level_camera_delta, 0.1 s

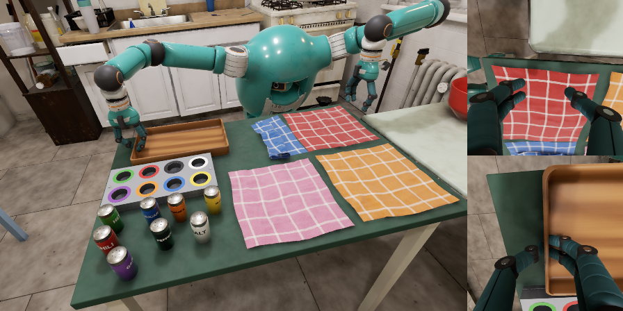R -362 453 660, 0 100 1, 98 0 19, 0, tips 0 -7 145, 12 10 146, -12 10 146. L 413 402 786, 0 100 -1, 21 -1 -98, 61, tips 0 40 145, 12 -39 147, -12 -39 147. Base. Camera 480, -4 61 79, 100 6 0

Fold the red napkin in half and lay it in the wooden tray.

R485499497500499500500t500527482i500477487m500477488 L500500500500500500501t500501500i500500500m500500500 B500500500
